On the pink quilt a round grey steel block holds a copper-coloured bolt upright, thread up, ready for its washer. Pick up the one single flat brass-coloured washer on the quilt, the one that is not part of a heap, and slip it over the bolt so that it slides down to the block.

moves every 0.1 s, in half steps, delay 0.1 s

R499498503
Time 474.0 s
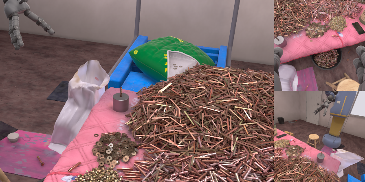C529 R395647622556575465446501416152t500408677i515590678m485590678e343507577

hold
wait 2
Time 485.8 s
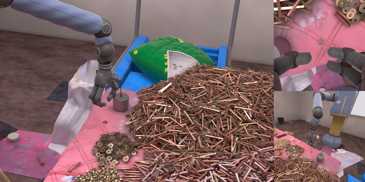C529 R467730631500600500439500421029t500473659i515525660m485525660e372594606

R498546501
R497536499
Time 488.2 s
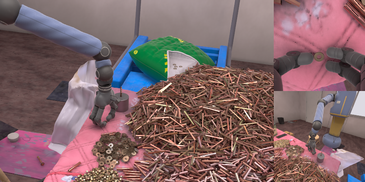C529 R467755631500600500439500421022t500478658i515522660m485522660e370616621

Rt500502500i500495500m500496500
Rt500502500m500496500
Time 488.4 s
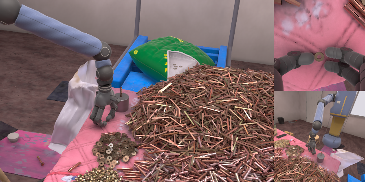C529 R467755631500600500439500421019t500479658i515520660m485520659e370616621

Rt500502501i500496501m500496501
Rt500503501i500496501m500496501
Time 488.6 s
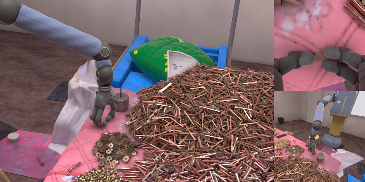C529 R467755631500600500439500421015t500480658i515517659m485518659e370616621

Rt500503501i500496501m500496501
Rt500504500i500496500m500496500
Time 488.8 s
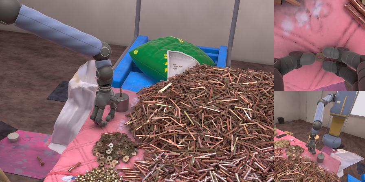C529 R467755631500600500439500421011t500482658i515515660m485516660e370616621

Rt500499500i500499500m500499500
Rt500501499
Rt500502499i500498499m500498499
hold
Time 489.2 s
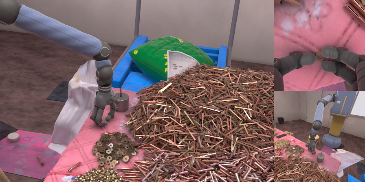C529 R467755631500600500439500421010t500482658i515513659m485515659e370616621

hold
R496496501
R496486501
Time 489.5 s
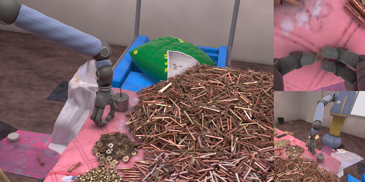C529 R467755631500600500439500421010t500482658i515513659m485515659e370616621

R497478499
R498472501t500503498i500497499m500498499
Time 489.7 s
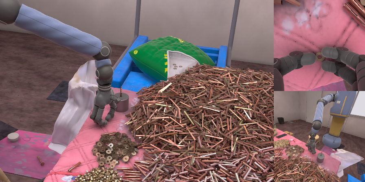C529 R466754631500600500439500421010t500482659i515513660m485515660e370615619

R499466503
R499458503
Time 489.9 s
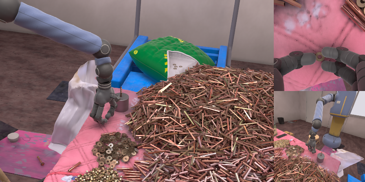C529 R466751631500600500439500421010t500482659i515513660m485515660e371612617

R499446503
R500432506501500497500
